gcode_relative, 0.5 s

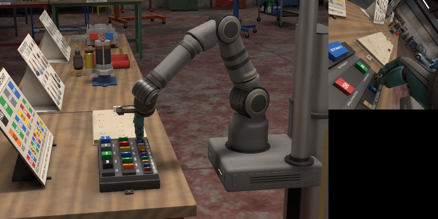R 419 8 45, 1 -9 -100, -3 -100 9, 0, tips 13 34 104, 20 46 105, 5 46 105. Base. Camera 534 1672 628, -11 -95 -29, -99 12 -1

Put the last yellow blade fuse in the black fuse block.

G91 G1 X0.3 Y-0.2 Z-8.0
